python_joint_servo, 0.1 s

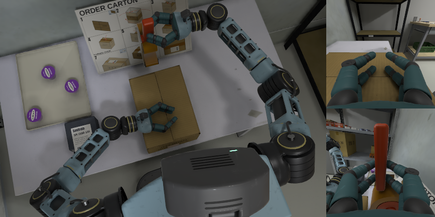R joints 44 28 -40 68 134 -66 -4, 569 -43 363, 7 100 0, 99 -7 13, 15, tips 19 -15 130, 19 16 131, -19 15 131, -19 -16 131. L joints 23 37 -67 91 137 -41 -21, 338 -43 150, -7 -98 -17, -100 7 0, 20, tips 18 18 131, 19 -18 131, -19 -18 131, -19 18 131. Torso joints 793. Base. Camera 95 69 1250, 24 -8 -97, -32 -95 0
right.servo_j([0.774, 0.495, -0.703, 1.184, 2.340, -1.150, -0.071])
right.gripper.move(0.015)
right.move_thumb(0.019, -0.015, 0.130)
right.move_index(0.019, 0.016, 0.131)
right.move_middle(-0.019, 0.015, 0.131)
right.move_ring(-0.019, -0.016, 0.131)
left.servo_j([0.395, 0.653, -1.178, 1.584, 2.391, -0.716, -0.367])
left.gripper.move(0.020)
left.move_thumb(0.018, 0.018, 0.131)
left.move_index(0.019, -0.018, 0.131)
left.move_middle(-0.019, -0.018, 0.131)
left.move_ring(-0.019, 0.018, 0.131)
torso.move(0.793)
base.move(0.000, 0.000, 0.000)

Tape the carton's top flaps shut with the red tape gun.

right.servo_j([0.729, 0.428, -0.695, 1.030, 2.333, -1.211, -0.210])
right.gripper.move(0.000)
right.move_thumb(0.018, 0.011, 0.115)
right.move_index(0.019, -0.024, 0.101)
right.move_middle(-0.019, -0.025, 0.101)
right.move_ring(-0.019, 0.025, 0.101)
left.servo_j([0.390, 0.643, -1.174, 1.562, 2.392, -0.725, -0.380])
left.move_middle(-0.019, -0.021, 0.132)
